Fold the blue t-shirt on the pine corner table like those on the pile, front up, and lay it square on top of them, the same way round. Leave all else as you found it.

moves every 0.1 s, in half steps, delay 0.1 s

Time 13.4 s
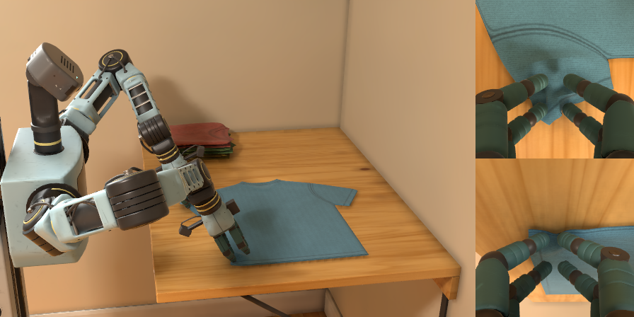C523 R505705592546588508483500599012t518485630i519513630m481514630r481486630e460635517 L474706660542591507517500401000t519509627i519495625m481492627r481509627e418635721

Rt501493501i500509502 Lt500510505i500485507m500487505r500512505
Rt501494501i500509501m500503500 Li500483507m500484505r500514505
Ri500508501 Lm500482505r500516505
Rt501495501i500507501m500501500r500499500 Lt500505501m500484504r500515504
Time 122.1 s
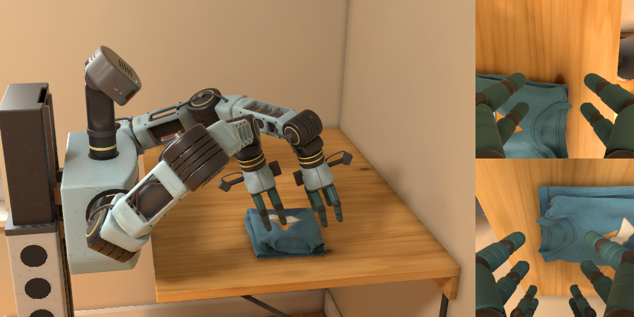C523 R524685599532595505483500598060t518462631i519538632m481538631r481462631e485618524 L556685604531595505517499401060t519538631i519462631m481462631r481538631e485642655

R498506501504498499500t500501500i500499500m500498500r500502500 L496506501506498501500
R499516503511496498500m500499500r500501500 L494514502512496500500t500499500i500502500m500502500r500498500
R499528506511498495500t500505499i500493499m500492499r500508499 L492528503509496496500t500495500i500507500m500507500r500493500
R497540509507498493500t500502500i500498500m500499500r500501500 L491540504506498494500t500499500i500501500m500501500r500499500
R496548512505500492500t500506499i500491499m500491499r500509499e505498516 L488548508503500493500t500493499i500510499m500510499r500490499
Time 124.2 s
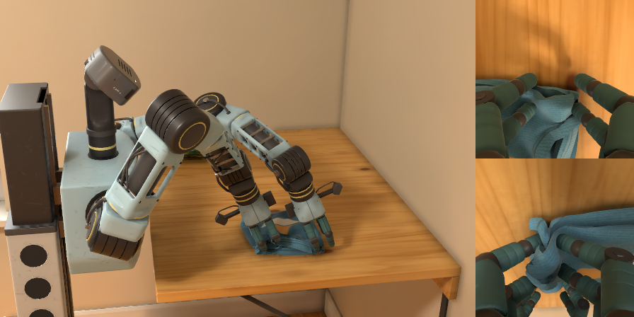C523 R523705603539591512481496598007t518486626i519508625m481509625r481491625e476608542 L554705606536593512519505402037t519528631i519474631m481471630r481527630e487646660

R499502506t500495502i500508503m500508503r500492503e498500508 L499504506t500501501i500498501m500499501r500502501
R499502506t500489503i500516504m500516504r500484504e498500511 Lt500497499i500505499m500505500r500495499
R499502506t500491502i500516504e498500511 L499504506t500497500i500502500m500503501r500497500
R499502506t500493502i500516504r500487503 L499504506t500492498i500513497m500512498r500487497
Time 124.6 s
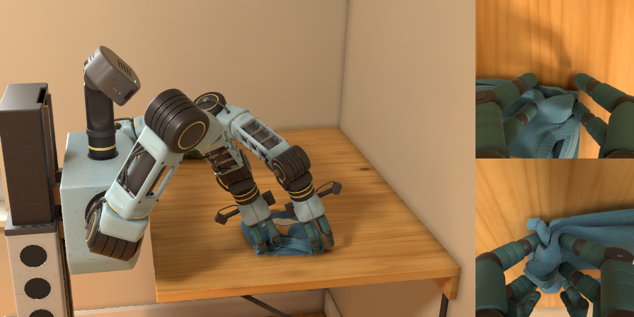C523 R523705603539591512481496598016t518481629i519513628m481514628r481486628e476607543 L554705607536593512519505402036t519527631i519475631m481473630r481527631e487646660

R499502506t500498501m500502501r500497501 L499504506t500497501i500500501m500503501r500498501
R500502507t500503500i500498501m500493499r500507499 L499504506t500492498i500513496m500512497r500487497
Rt500513496i500482495m500480493r500521493 Lt500499501i500498501m500498501r500501501
R499504506t500524490i500467484m500466483r500535483 L501506504t500494499i500510498m500510498r500490498
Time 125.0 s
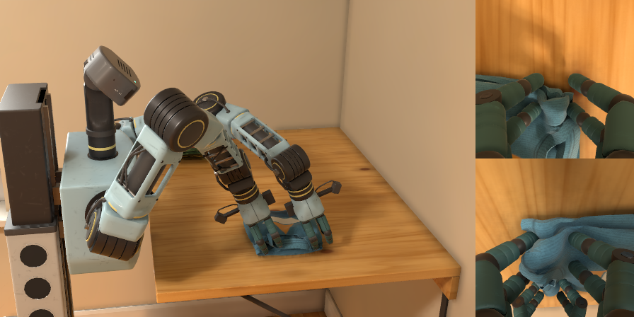C523 R523705604539591512481496598030t518475631i519521630m481522631r481476631e475607543 L554705607536593512519505402023t519521630i519481630m481478630r481520630e487646661

R499504506t500530485i500459474m500460474r500540474 L501504504t500500501i500496502m500497501r500501501
Rt500521490i500469481m500471482r500529482 L499504506t500495498i500508497m500510498r500490497
R498502504t500517493i500475486m500475486r500525486 L499504506t500500501i500496501m500497501r500501501
R499502506i500476487m500476486 Lt500494498i500509497m500509498r500490497
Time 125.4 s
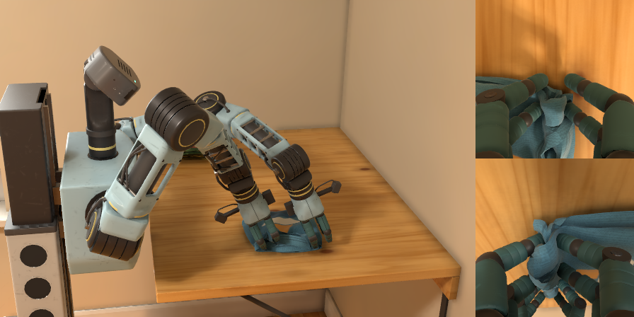C523 R523705605539591512481496598005t518487627i519508626m481508626r481491626e476607544 L554705608536593512519505402016t519517630i519485630m481480630r481517630e487646662

Rt500521490i500472482m500471481r500529481e498498511 L499504506t500500501i500497502m500496501r500500501
R499502506t500523488i500469479m500469478r500532478 L499506506t500494498i500510497m500511497r500488496
R499502506t500524487i500469477m500468477r500533477 L499506506t500500502i500497503m500496502r500503502
R499504506i500468476m500467476r500534476 L499506506t500494498i500509497m500510498r500488496
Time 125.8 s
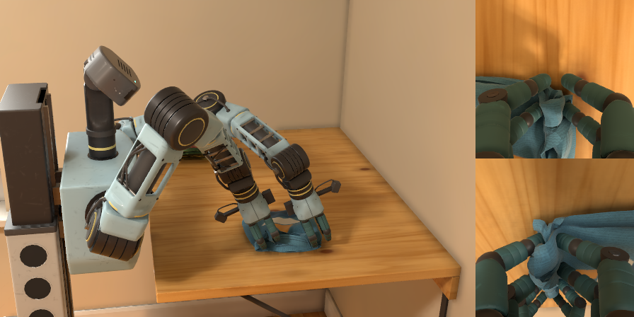C523 R523705605539591512481496598004t518487628i519507627m481508627r481491627e475607545 L553705609536593512519505402009t519514630i519489629m481481629r481515630e487646663

R499504506t500525487 L499504506t500500502i500497502m500496502r500503501
R499504506m500466475r500534475 L500506507t500494498i500510496m500511498r500487496
R498504508 L500506507t500500502i500497502m500496502r500502501
Ri500467476 L500506507t500494497i500509496m500510497r500487495
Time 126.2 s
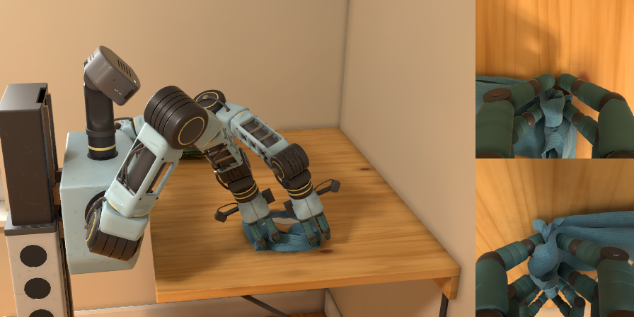C523 R523705606539591511481496598004t518487628i519507627m481508628r481491628e475607546 L553705609536593512519505402000t519509630i519494628m481484629r481514630e487646663

R498504508t500525486 L500506507t500499502i500499503m500496502r500502501
L500506507t500498501
R499504506i500467475 L500506507i500500503
Lt500495500i500503500
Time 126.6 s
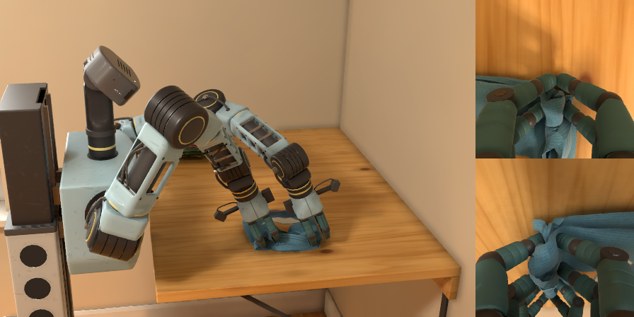C523 R523705607539591511481496598004t518487628i519507627m481508628r481491628e475607547 L553705610536593511519505402000t519508631i519493631m481483630r481516631e487646664

Lt500495500i500505500
Lt500494499i500506499
R499504503 Lt500494499i500506499
Lt500489494i500516491m500512496r500485494
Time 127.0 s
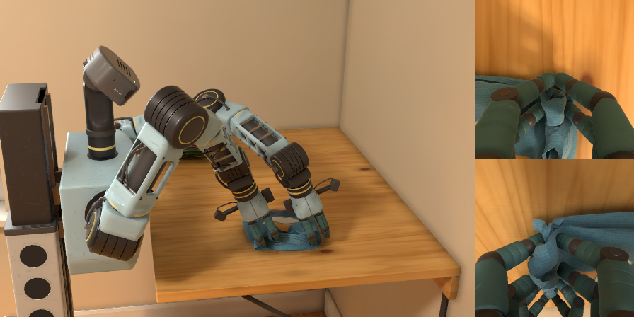C523 R523705607539591512481496598004t518487628i519507627m481508628r481491628e475607547 L553705610536593511519505402000t519506632i519494632m481483630r481516631e487646664

Lt500478487i500531479m500528487r500469484
Lt500469477i500543462m500540473r500458470
L499506503i500543461m500538473r500461471
hold
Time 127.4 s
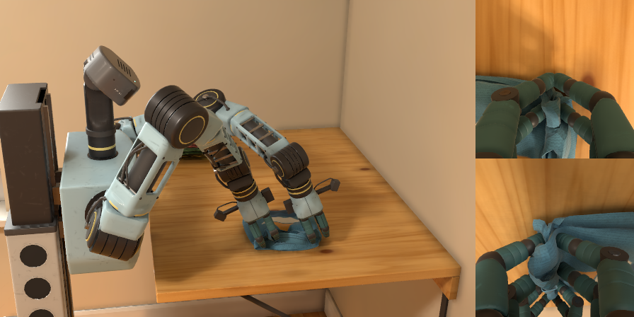C523 R523705607539591511481496598004t518487628i519507627m481508628r481491628e475607547 L553705611536593511519505402000t519504631i519495632m481488628r481509628e487646664

Lr500464472
R499496503 L498498501
R499490503 L499492503
R499480506 L499482503
R497472507 L499472506
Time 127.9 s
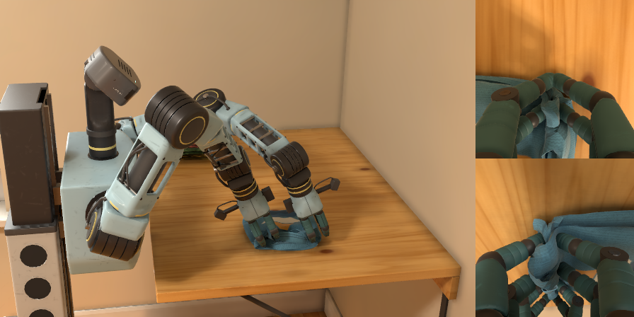C523 R523704607539591511481496598004t518487628i519507627m481508628r481491628e475607546 L553704611536593511519505402000t519503631i519494632m481488628r481508628e487645665

R497466507 L497466507
R495464508 L497462509
R497462509 L495462510
R497462514 L496462512
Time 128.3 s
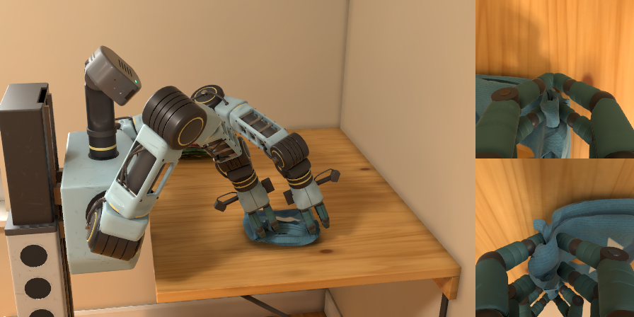C523 R523698608539591511481496598004t518487628i519507627m481508628r481491628e474607544 L553698612536593511519505402000t519503631i519494632m481488628r481508628e486643666

R497466514 L495466515
R495470515 L495470515
R494474513 L495474515
R496478512 L496478512
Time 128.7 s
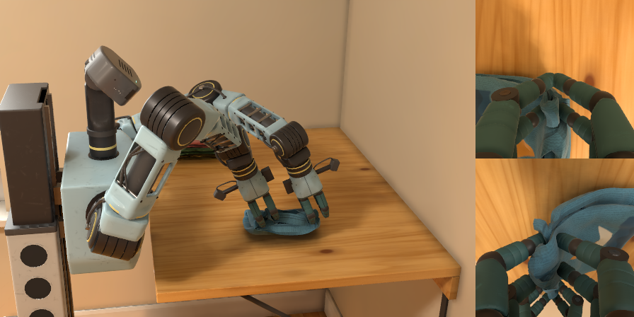C523 R522692611539591511481496598004t518487628i519507627m481508628r481491628e473606543 L553692615536593511519505402000t519503631i519494632m481488628r481508628e485640668

L495486508
hold
L498498501
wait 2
R496490505 L497492507e497492502
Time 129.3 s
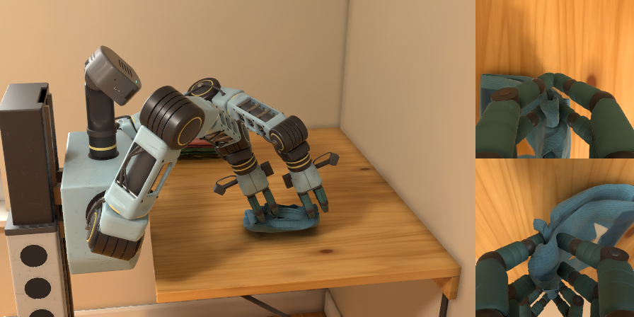C523 R522691612539591511481496598004t518487628i519507627m481508628r481491628e473606543 L552691616536593511519505402000t519503631i519494632m481488628r481508628e484639669

R495482510 L496484512
R495474518 L495474518
R494470520 L494470520
R494466523m500466474 L494466523
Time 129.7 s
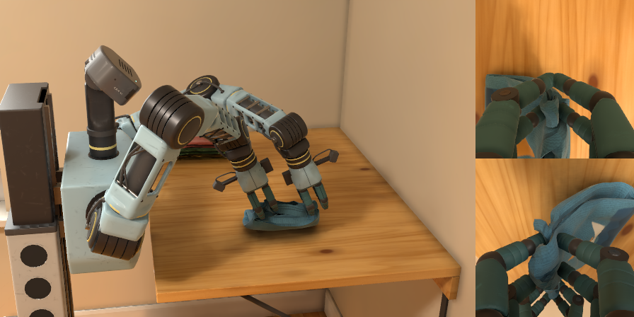C523 R522688613539591511481496598004t518487628i519507627m481508628r481491628e473606543 L552688617536593511519505402000t519503631i519494632m481488628r481508628e483638670

R495464525 L493462526
R494460528502498499500 L493458529500498500500
R493458529 L492458532
R492456532 L493456533500498500500
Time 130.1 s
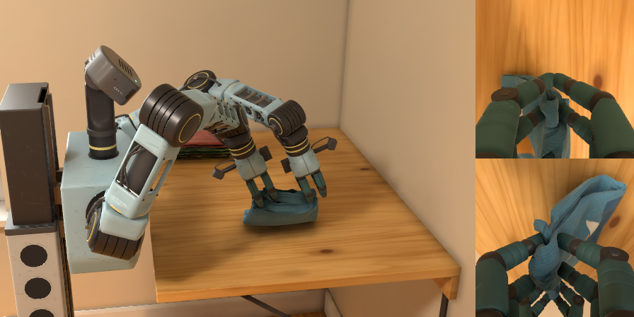C523 R521682618539591512481496598004t518487628i519507627m481508628r481491628e473606545 L551682622536593511519505402000t519503631i519494632m481488628r481508628e481635673

R493454533500498500500 L491454534500498500500
R491454534500496500500 L491452537500496500500
R490454535500496500500 L490454540500496500500
R488454537500494500500 L490452543500494500500
